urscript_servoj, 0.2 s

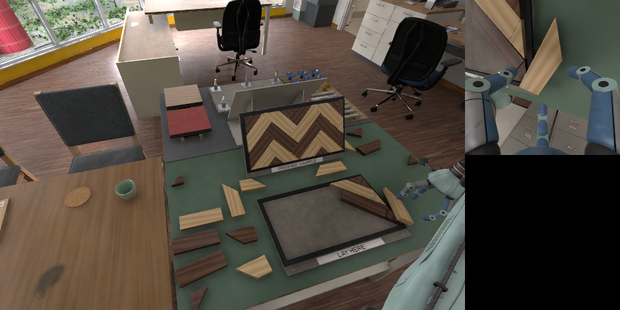R joints 66 62 55 17 81 47, 260 -518 69, 3 39 -92, -49 -79 -35, 89, tips 0 -53 146, 46 26 147, -45 26 147. Torso joints 290. Base. Camera 49 188 722, 66 -19 -72, -27 -96 0
servoj([1.1542, 1.0823, 0.9680, 0.2955, 1.4126, 0.8222])
rq_move(96)
set_thumb([0.000, -0.053, 0.146])
set_index([0.046, 0.026, 0.147])
set_middle([-0.045, 0.026, 0.147])
set_torso([0.290])
set_base([0.000, 0.000, 0.0000])

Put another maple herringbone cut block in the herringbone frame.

servoj([1.1497, 1.0859, 0.9945, 0.2987, 1.3803, 0.8196])
rq_move(94)
set_middle([-0.046, 0.026, 0.147])
